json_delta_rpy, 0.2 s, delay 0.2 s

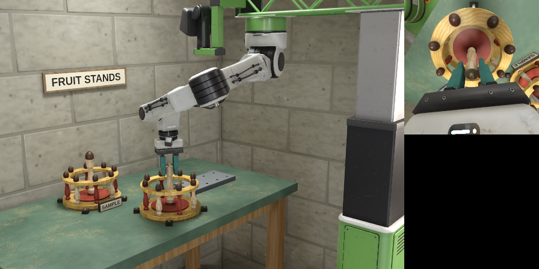R 560 257 153, 0 0 -100, 53 85 0, 34. Base. Camera -599 1311 625, 67 -71 -21, -73 -68 -1

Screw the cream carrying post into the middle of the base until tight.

{"arm": {"position": {"x": 0.0, "y": 0.0, "z": 0.6}, "rotation": {"roll": 0.0, "pitch": 0.0, "yaw": 23.0}}}
